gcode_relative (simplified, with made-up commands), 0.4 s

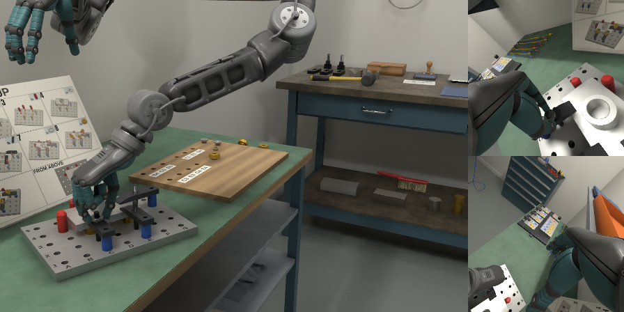R 634 -48 370, 0 0 -100, 100 0 0, 96, tips 15 -12 123, 21 106 124, 4 106 125, -13 107 122. L 642 23 75, 3 -1 -100, -83 56 -4, 10, tips 16 -29 124, 16 -62 125, 6 -45 63, -11 -43 55. Base. Camera 1303 565 471, -88 -35 -32, -38 93 1

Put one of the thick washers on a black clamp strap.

T2 G91 G1 X-0.1 Y0.1 Z-5.2 A0.0 B0.0 C0.0 S0.0
